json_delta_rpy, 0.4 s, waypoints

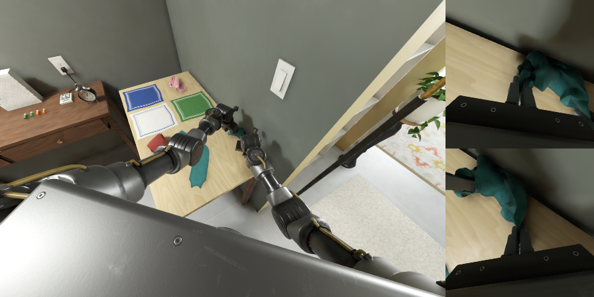R 608 20 796, 42 7 -90, 6 -100 -5, 4. L 724 119 798, 28 -19 -94, -57 -82 0, 5. Base. Head 15 55. Camera 120 19 1490, 55 15 -82, 26 -97 0

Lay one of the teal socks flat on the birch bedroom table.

{"right": {"position": {"x": -0.6, "y": -8.9, "z": 5.3}, "rotation": {"roll": -4.8, "pitch": -1.9, "yaw": 6.8}, "grip": 0.00}, "left": {"position": {"x": 0.4, "y": -2.5, "z": 8.0}, "grip": 0.02}, "head": {"pan": 0.1, "tilt": 0.1}}
